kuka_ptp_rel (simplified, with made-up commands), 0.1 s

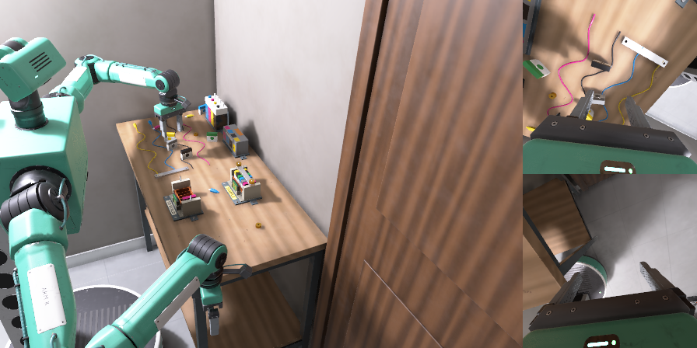R joints 26 72 -28 123 -104 98 -140, 440 -405 32, 0 0 -100, 0 -100 0, 110. L joints 79 82 -75 125 91 -94 -18, 429 406 118, 0 0 -100, -87 -49 0, 61. Torso joints 547. Base. Camera 353 -1123 961, 23 79 -57, 97 -26 3

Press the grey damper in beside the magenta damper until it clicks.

L: PTP_REL {A1 -1.35, A2 1.60, A3 -0.53, A4 -1.30, A5 -0.96, A6 1.61, A7 -1.84}
